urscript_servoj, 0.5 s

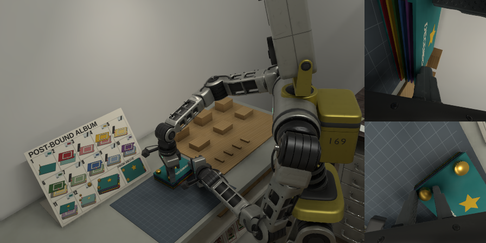R joints 73 19 -95 76 77 -77 -155, 486 -71 51, 0 -1 -100, 55 -83 1, 28. L joints 10 0 -48 84 -148 19 64, 424 -166 47, 55 -79 -28, 16 -23 96, 0. Torso joints 464. Base. Camera 134 1005 973, 22 -83 -51, -97 -21 -8
servoj([1.2814, 0.3281, -1.6542, 1.3190, 1.3399, -1.3403, -2.6990]) # right
rq_move(190) # right
servoj([0.1701, 0.0033, -0.8331, 1.4663, -2.5874, 0.3235, 1.1257]) # left
rq_move(255) # left
set_torso([0.464])
set_base([0.000, 0.000, 0.0000])

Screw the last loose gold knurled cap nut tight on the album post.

servoj([1.2790, 0.3323, -1.6495, 1.3185, 1.3435, -1.3360, -2.7119]) # right
rq_move(233) # right
servoj([0.1691, 0.0028, -0.8311, 1.4633, -2.5907, 0.3300, 1.1262]) # left
set_base([0.000, 0.000, 0.0003])
